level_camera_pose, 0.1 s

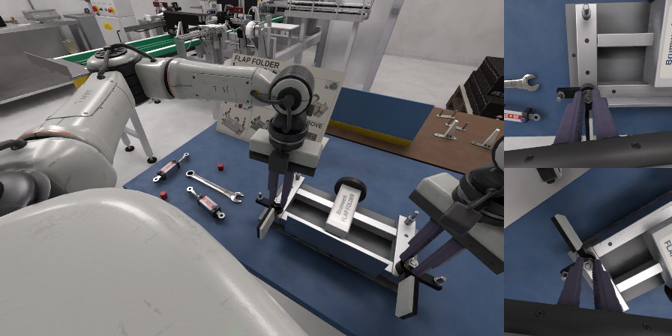R 300 387 170, 0 100 0, -32 0 95, 16. L 62 387 318, 0 100 0, 91 0 -42, 16. Base. Camera 476, 0 67 74, 100 0 0
R575597292500600500468500595016 L516597329500600500591500458016 B500500500

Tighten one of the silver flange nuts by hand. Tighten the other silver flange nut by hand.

R575597292500600500514500599000 L516597329500600500563500423000
